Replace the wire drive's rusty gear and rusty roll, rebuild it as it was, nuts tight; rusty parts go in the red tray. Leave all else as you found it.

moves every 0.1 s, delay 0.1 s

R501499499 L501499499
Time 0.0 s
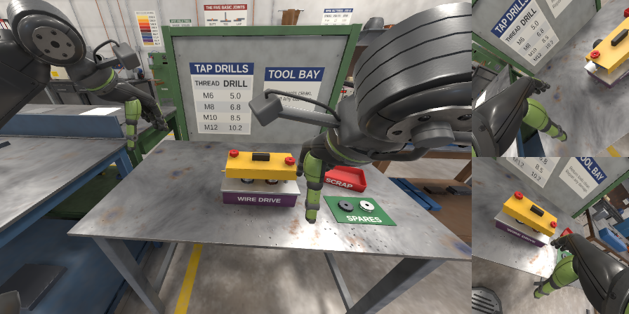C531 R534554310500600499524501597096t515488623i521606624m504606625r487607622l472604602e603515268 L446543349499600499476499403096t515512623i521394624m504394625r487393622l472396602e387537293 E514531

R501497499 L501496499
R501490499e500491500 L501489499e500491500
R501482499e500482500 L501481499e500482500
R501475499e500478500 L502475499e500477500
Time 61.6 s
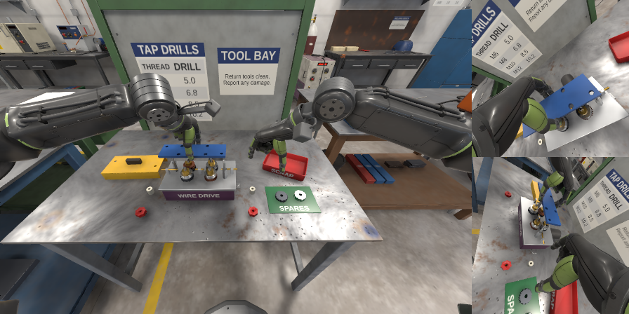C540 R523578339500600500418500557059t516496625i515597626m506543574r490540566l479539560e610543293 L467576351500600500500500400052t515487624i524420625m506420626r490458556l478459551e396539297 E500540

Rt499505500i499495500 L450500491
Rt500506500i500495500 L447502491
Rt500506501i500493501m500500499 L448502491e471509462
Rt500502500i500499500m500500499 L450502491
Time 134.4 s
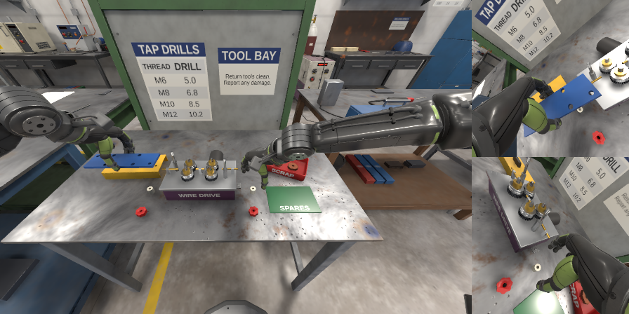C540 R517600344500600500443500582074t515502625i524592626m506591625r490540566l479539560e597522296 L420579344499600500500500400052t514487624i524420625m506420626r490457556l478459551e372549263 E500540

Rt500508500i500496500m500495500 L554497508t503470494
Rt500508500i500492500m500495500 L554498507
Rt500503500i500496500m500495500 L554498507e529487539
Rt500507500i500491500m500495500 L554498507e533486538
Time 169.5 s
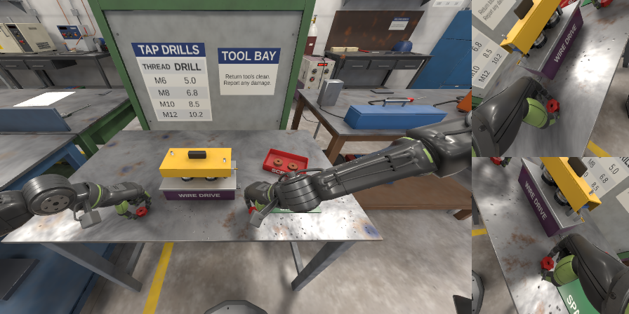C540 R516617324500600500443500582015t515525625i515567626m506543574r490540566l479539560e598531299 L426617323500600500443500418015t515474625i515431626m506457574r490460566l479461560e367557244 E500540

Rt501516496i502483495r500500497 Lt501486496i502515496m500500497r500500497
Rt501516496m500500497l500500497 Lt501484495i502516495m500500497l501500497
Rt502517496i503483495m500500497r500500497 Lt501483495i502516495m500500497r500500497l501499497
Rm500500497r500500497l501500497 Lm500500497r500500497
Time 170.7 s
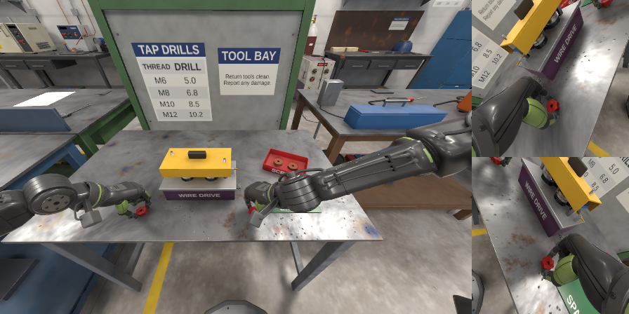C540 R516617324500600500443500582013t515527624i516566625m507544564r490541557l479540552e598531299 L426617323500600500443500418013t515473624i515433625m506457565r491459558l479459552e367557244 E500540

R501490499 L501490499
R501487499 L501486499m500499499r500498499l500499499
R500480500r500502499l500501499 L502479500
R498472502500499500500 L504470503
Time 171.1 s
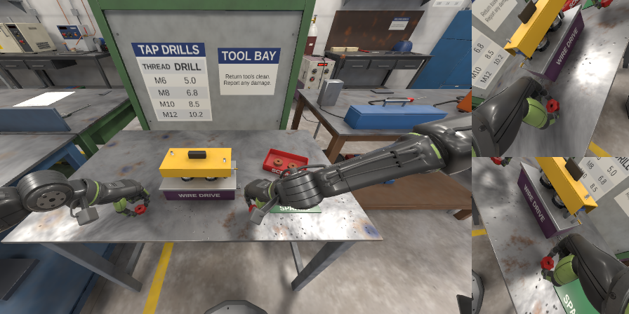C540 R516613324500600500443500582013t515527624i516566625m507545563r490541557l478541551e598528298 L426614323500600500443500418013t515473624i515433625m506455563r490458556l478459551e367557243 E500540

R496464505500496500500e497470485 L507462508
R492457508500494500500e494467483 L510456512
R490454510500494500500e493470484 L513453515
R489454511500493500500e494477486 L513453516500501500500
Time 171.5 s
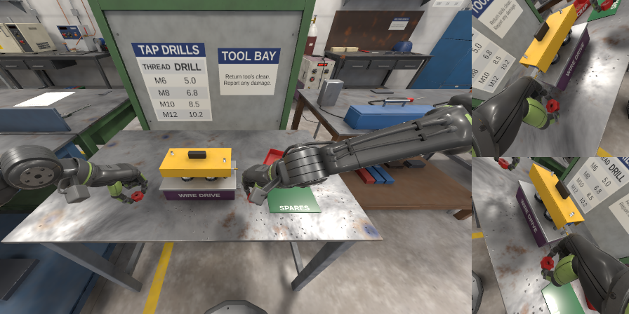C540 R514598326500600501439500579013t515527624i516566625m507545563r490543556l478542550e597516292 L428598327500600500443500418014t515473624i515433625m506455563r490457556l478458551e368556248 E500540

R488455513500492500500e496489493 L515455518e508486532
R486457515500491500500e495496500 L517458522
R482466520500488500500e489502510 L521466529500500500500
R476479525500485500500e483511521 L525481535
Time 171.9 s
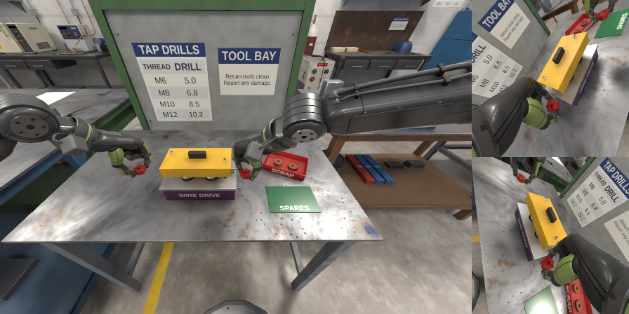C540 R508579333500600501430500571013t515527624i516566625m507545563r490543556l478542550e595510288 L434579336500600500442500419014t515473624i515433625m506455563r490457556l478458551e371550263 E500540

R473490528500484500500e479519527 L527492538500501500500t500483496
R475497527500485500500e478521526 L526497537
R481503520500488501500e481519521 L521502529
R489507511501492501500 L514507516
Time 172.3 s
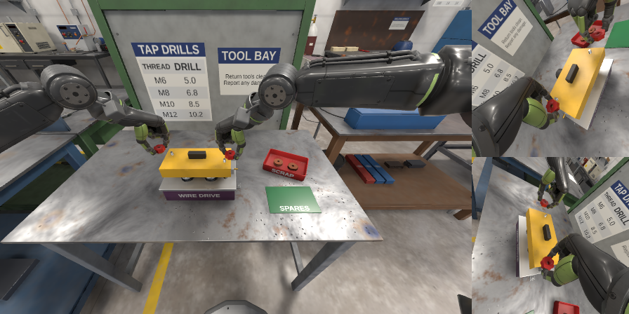C540 R496573344500600500415500553013t515527624i516566625m507545563r490543556l478542550e586517298 L445574352500600499441499419014t514473624i515433625m506455563r490457556l478458551e380546280 E500540

R496507503 L506507505
R499503499 L502503500
hold
Rt503517495
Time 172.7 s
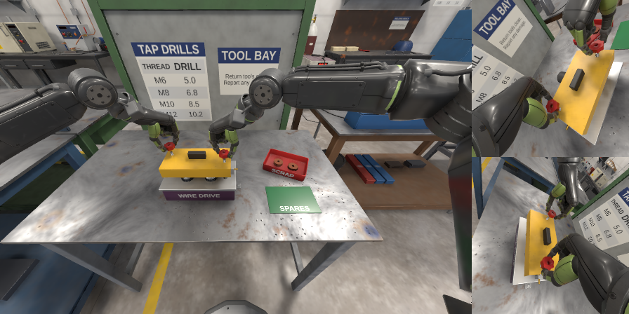C540 R493576347499600500412499547013t515527624i516566625m507545563r490543556l478542550e582521302 L449577356500600500441500419014t514473624i515433625m506455563r490457556l478458551e383546284 E500540

hold
hold
R502499499
hold
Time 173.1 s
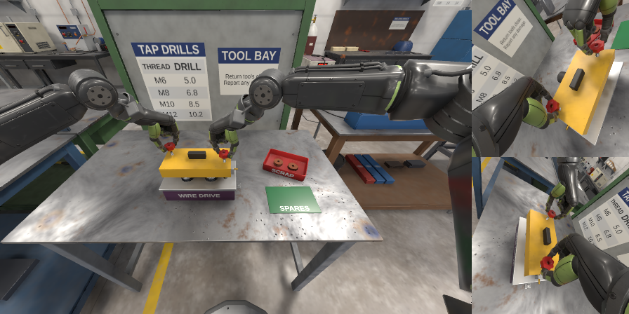C540 R493576348499600500412499547013t516527624i516566625m507545563r490543556l478542550e583521302 L449577356500600500441500419014t514473624i515433625m506455563r490457556l478458551e383546284 E500540

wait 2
L501499499
R501501500 L502501498
R501503500 L502503498
R501504499 L501503498
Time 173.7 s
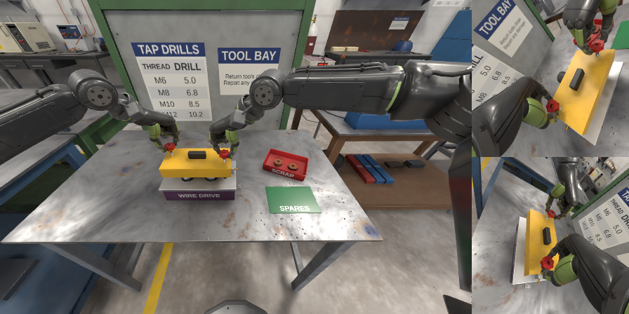C540 R493577348499600501412499547013t516527624i516566625m507545563r490543556l478542550e583521302 L449577356500600500441500419014t514473624i515433625m506455563r490457556l478458551e383547284 E500540

R501504499 L501503498
R501503499 L501503499
R501503499 L501503499
R501503499 L501503499
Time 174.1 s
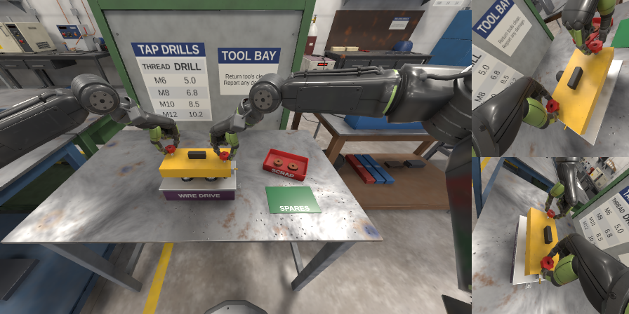C540 R493579348499600501412499547013t516527624i516566625m507545563r490543556l478542550e583522303 L449580356500600500441500419014t514473624i515433625m506455563r490457556l478458551e383547284 E500540

R501502498
L501500499
R502499499
hold
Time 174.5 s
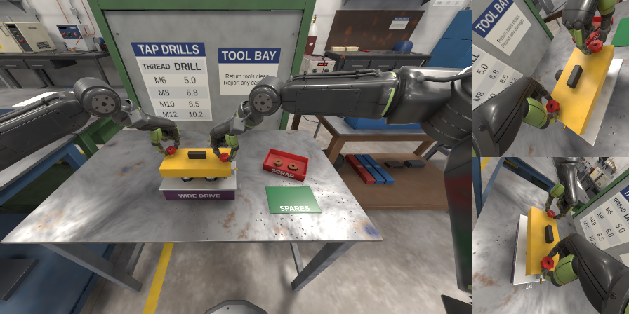C540 R493580348499600501412499547013t516527624i516566625m507545563r490543556l478542550e583522303 L449581356500600500441500419014t514473624i515433625m506455563r490457556l478458551e383548284 E500540

hold
Rt501508498i501491498 Lt500491498i501508498
Rt499500500i500499500 Lt500501500i500501500
Rt500498500i500502500 Lt500502500i500498500
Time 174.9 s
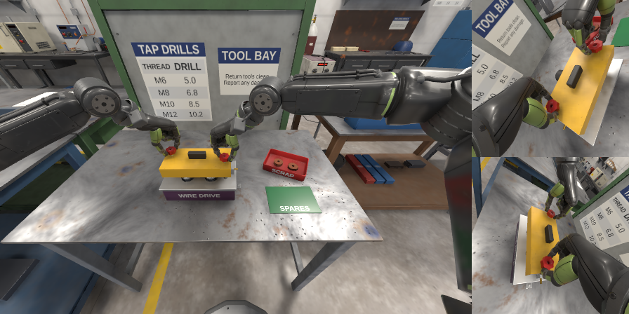C540 R493580348499600501412499547013t516527624i516566625m507545563r490543556l478542550e583522303 L449581356500600500441500419014t514473624i515433625m506455563r490457556l478458551e383548284 E500540

Rt500496500i500504500 Lt500504500i500496500
Rt500493500i500506500m500499503r500499502l500499501 Lt500507500i500494500m500501503r500501502l500501501
Ri500506499m500500506r500497503l500499503 Li500494500m500501506r500504504l501503503
Rt499497500i499503500m500498507r500499505l501498506 Lt501504500i500497500r500501505l500501504
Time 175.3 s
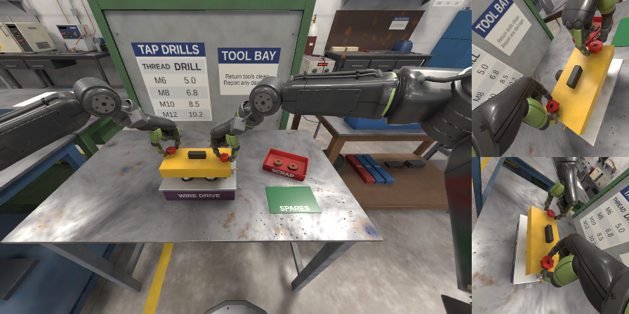C540 R493580348499600501412499547020t516523624i516571626m507544564r490543556l478541551e583522303 L449581356500600500441500419020t514477624i515429625m506455563r490457556l478458551e383548284 E500540

Rt499499500m500500506r500499504l500500504 Lt501501500m500500506r500501503l500501503
R507499500m500500505l500499502 L502498493m500500506r500500506l501501506
R518499502r500500502l500500502 L503497483
R524499500r500500502 L500497477r500500504
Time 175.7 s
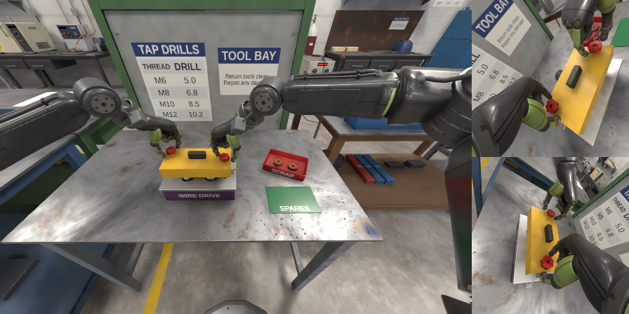C540 R494580348499600501412499547024t515519624i515574626m507543572r490541561l478540556e584522302 L449581355500600500441500419025t515481624i515425625m506456571r490459561l478461556e382548283 E500540

R523499495m500500501 L494498477m500500501r500500502
R516499487i501496499r500500502l501500502e513497492 L487498483i501507500
R508499480i502494499r500500502e509493491 L479498493i500510500
R497499479499499499500i502494499 L477499504i499511499
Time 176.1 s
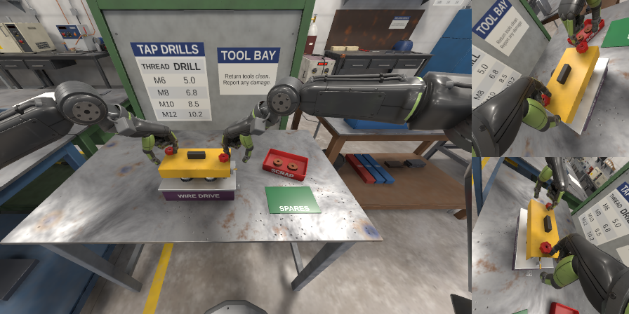C540 R503580347499600501412499548026t515519624i514577626m507543574r490541563l478540558e591523299 L447580346500600500441500420028t515481624i516419626m506456574r490460566l479461559e377549277 E500540

R486500483499499499500r500500502l500500501 L478500516i497509499
R479500494i500501500r500499501 L488500523
R480501504 L503502522i498496501
R487500512i499507501 L515500515i498494501
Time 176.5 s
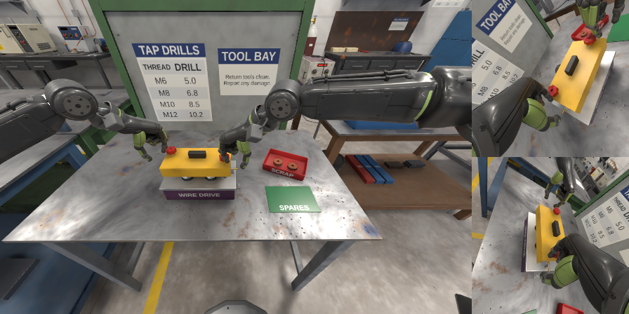C540 R499580341500600500412500547021t515519624i516567624m507543574r490541566l479539559e590521300 L440580352500600500441500419021t515481624i516434624m506456574r490460566l479461559e378549278 E500540

R495500519i498510502 L523500506i498493501e509494513
R505499521i497510502 L523499495i499493500
R516499518i497505501 L520499484i500497500
R521499507i498500500 L509499478
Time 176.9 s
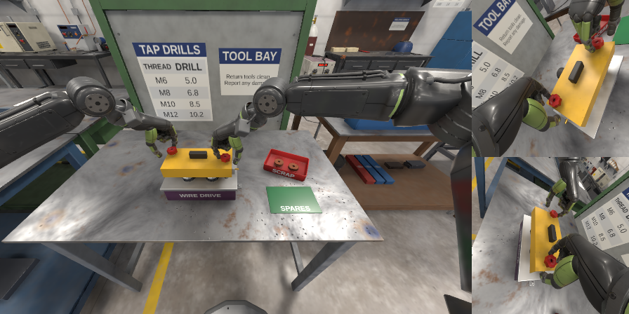C540 R496580346500600500411500547026t515520624i515578626m507544574r490540566l479539559e586523302 L447581355500600500442500419026t515480624i513424626m506456574r490460566l479461559e382548282 E500540

R520498495i499498499 L497498477i501503500
R514498486i501497499e513496491 L486498483i501505499
R506499481i502495499 L478499493i501509499
R496499481i502496500 L476499504i499510499
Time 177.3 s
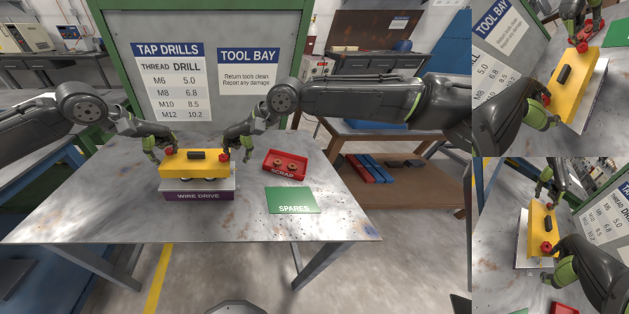C540 R503580346500600500412500547026t515519624i513578625m507544574r490540566l479539559e591523299 L447580347500600500441500420029t515481624i516418626m506456574r490460566l479461559e377549277 E500540

R486500484i502497500 L478500516i498509499
R480501494 L488500523
R480501504i500502501 L503501523i498496501
R486500513i499505501 L515501516i497494501
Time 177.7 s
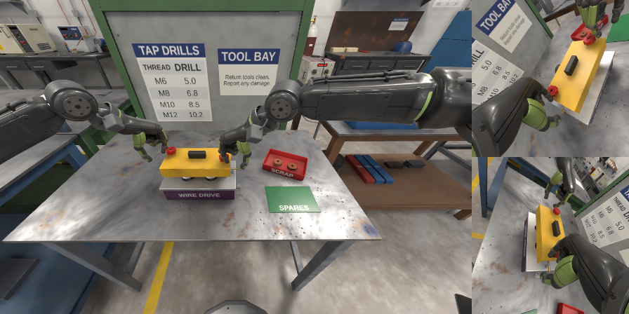C540 R499580341500600500412500547022t515519624i516569625m507543574r490540566l479539559e590521300 L440580352500600500441500419021t515481624i516433624m506456574r490460566l479461559e378549278 E500540

R495500519i498508501 L523500506i497491501
R506499521i498508501e495504504 L524500495i499491501
R516500518i498504500e504505501 L519500485i499495500e499496498
R520499507i498499500e511505497 L509499478i501500500
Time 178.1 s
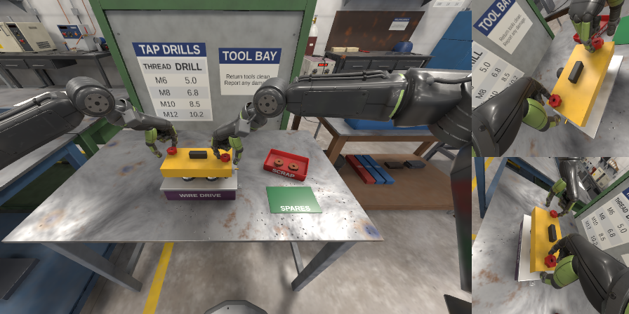C540 R496580346500600500411500547026t515520624i516578626m507544574r490540566l479539559e586522302 L447580355500600500441500419026t515480624i513423625m506456574r490460566l479461559e382549282 E500540

R520498495i499497500 L496498478i501503500
R515498487i500495500 L486499483i501505500
R506498481i501495500 L479499493i501509500
R496499480i502494499 L477499505i499511499
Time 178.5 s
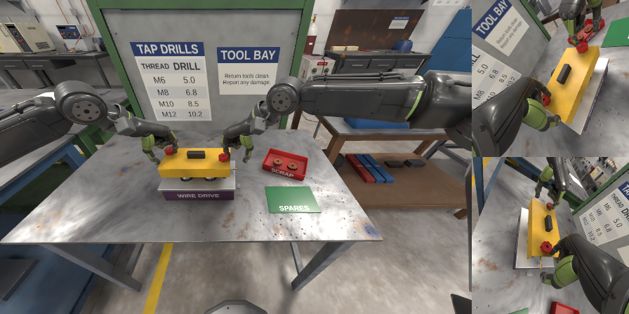C540 R503580346500600500412500547027t515519624i513579626m507543574r490540566l479539559e591523299 L447580347500600500441500420029t515481624i516417626m506456574r490460566l479461559e377548277 E500540

R486500484i501497499 L478500516i497511499
R480501494 L483501524i494508498
R478501504i500502500e482495507 L499501525i496497500
R485501513i500505501 L514501517i497495501
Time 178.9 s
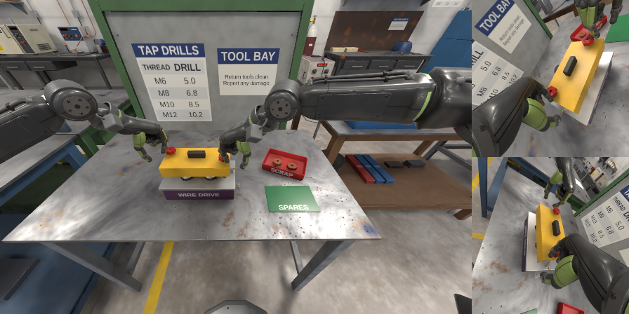C540 R499580341500600500412500547022t515519624i515569624m507543574r490540566l479539559e590521300 L440580352500600500441500420021t515481624i516434624m506456574r490460566l479461559e377549278 E500540

R496500520i499509502 L523500506i498493501
R507499520i498508501 L524500495i498492501
R516499517i498503500 L520500484i499495500
R520499507 L509499478
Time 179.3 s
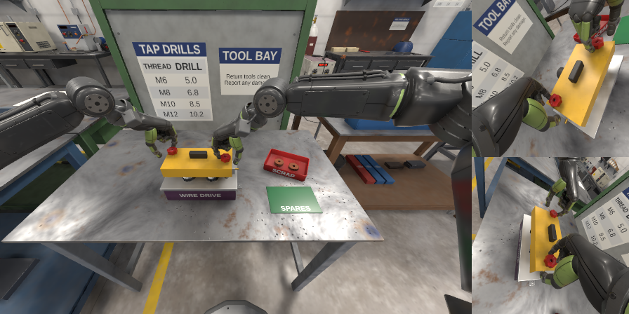C540 R496580346500600500412500547026t515520624i516578626m507544574r490540566l479539559e586523302 L447581355500600500442500419025t515480624i514424625m506456574r490460566l479461559e382548282 E500540

R520498496i500497500 L496498477i501503500e490499484
R515498487i500496500 L486498483i501506500
R507499481i501495500 L479499493i501510500
R496500480i501494500e502491494 L476499504i499512499
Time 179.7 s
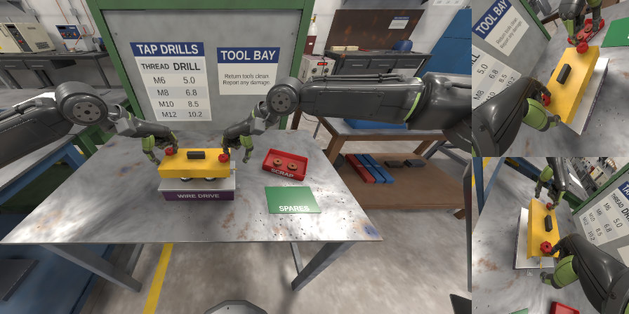C540 R503580346500600500412500547027t515519624i513579626m507544574r490540566l479539559e591524299 L447580347500600500441500420029t515481624i516417626m506456574r490460566l479461559e377548277 E500540

R485500484i502496500 L475500516i497511499
R479500494i501499500 L481501525i495507499
R479501504i500502500 L500501526i497497500
R487501513i499505500 L516500518i499496500
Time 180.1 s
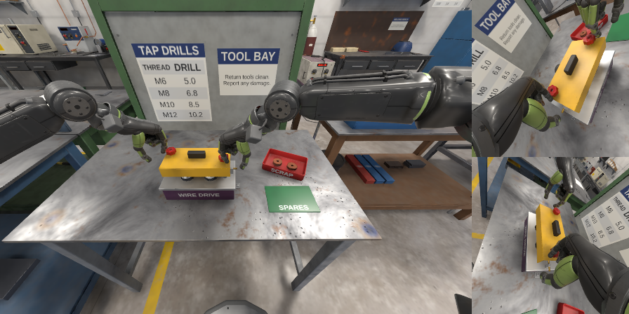C540 R499580341500600500412500547022t515519624i516569625m507543574r490540566l479539559e589521300 L440580352500600500441500419022t515481624i515431625m506456574r490460566l479461559e378549278 E500540

R496500519i498509501 L525499506i500495501
R506499521i498510501 L525498493
R516500518i497505500 L519499483i501498500
R520499508i498499500 L508499476e493498489
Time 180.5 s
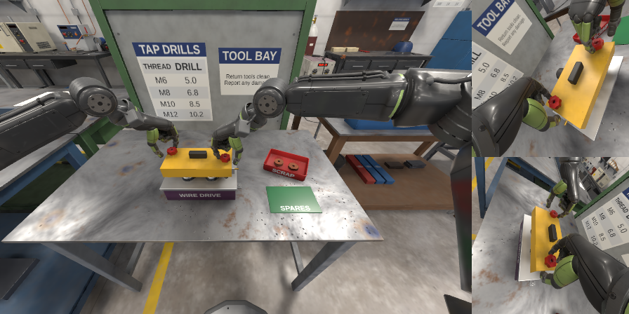C540 R496580346500600500411500546026t515520624i515578626m507544574r490540566l479539559e586523302 L448581355500600500441500419025t515480624i514425626m506456574r490460566l479461559e383548283 E500540

R520498496i499497500 L494498475e488499481
R515498487i501495500 L484497481i500501500
R507499482i501495500e510494492 L476499492i500504500
R497500480i502493500 L476499506i499504500
